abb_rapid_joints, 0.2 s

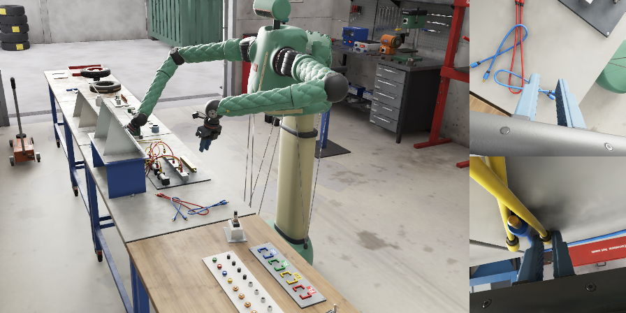R joints 76 56 -119 88 4 -30 -76, 871 -483 836, 76 -4 -65, 5 100 0, 12. L joints 104 77 -118 117 97 -59 -33, 656 417 1095, 12 -31 -94, -93 -36 0, 21. Torso joints 849. Base. Camera 1396 2230 1866, -41 -83 -38, -90 43 2
T_ROB_R: MoveAbsJ [76.4,56.3,-119.2,88.4,4.1,-30.4,-76.1], vmax, fine, tool0;
T_ROB_R: g_MoveTo 11.9;
T_ROB_L: MoveAbsJ [104.4,76.8,-118.1,116.9,97.0,-59.1,-33.3], vmax, fine, tool0;
T_ROB_L: g_MoveTo 21.4;
Set_torso [849.4];
Set_base [0.0,0.0,0.0];

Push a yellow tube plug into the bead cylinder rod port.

T_ROB_R: g_MoveTo 0.3;
